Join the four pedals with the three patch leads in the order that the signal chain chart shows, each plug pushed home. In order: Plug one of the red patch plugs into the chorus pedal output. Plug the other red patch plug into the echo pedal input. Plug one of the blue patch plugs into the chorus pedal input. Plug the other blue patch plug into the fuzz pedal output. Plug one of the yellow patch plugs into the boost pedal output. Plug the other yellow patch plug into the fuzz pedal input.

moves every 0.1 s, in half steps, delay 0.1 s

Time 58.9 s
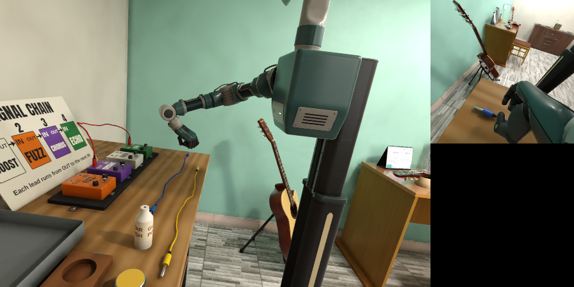C515 R476589543500592539600503492007t518531606i518563608m506543574r490540566l478539560e520515546

R503514497504496498500
R503504497
hold
hold
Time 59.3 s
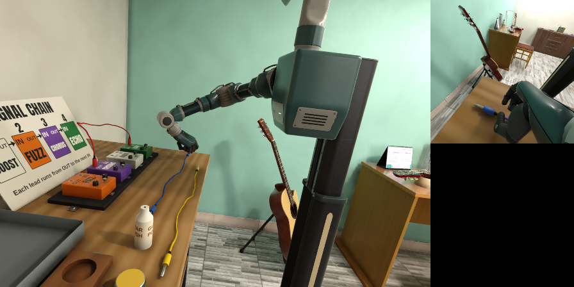C515 R476593543502591542600500496007t518531606i518563608m506543574r490540566l478539560e518516544

hold
hold
R502508521500502500500
R503520544500504500500
R503528541500504500500
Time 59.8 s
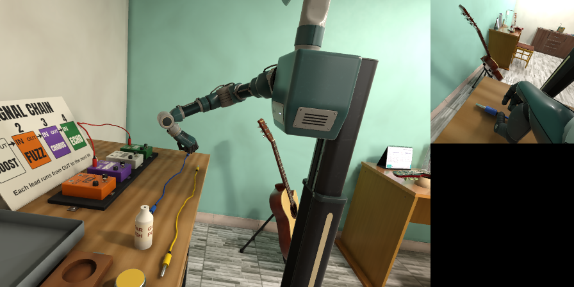C515 R476595546502591542600500495007t518531606i518563608m506543574r490540566l478539560e518516544

R504530522500504500500
R503528508
R501522501
R503518497
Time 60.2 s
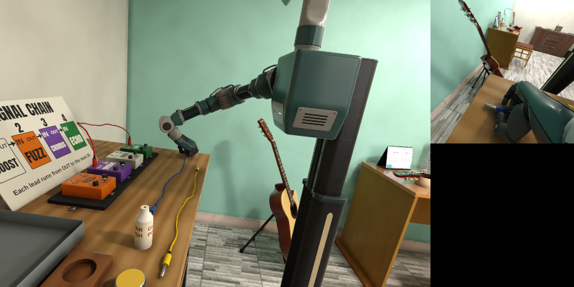C515 R476601551503591542600500492007t518531606i518563608m506543574r490540566l478539560e517519543

R503512497
R503506500
hold
Ri499500501
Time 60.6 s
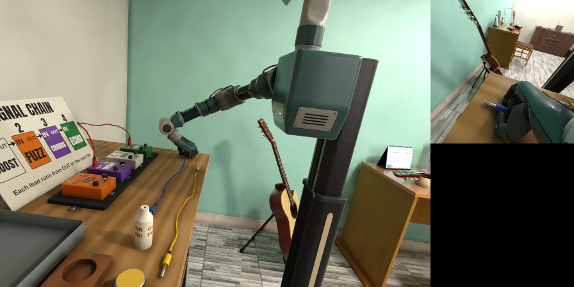C515 R476603551503591542600500492007t518531606i518563607m506543574r490540566l478539560e517520542

Rt500502501i500498501
Rt500505501i500496501
R501504499
Rt499499500i500495500
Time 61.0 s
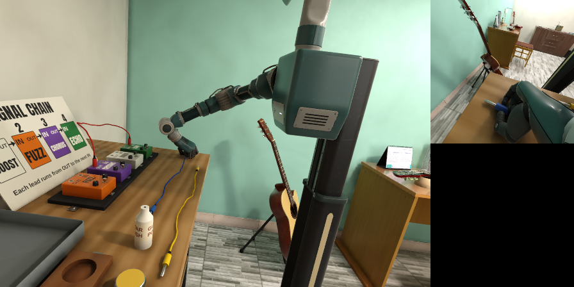C515 R476603551503591542600500492004t518534607i518561608m506543574r490540566l478539560e517520542

Rt499499499i500499499
Rt500501498i501497498m500500499r500500499l500500499
Rt500505498i501496498m500500497r500500497l501500497
Rt500505498m500500497
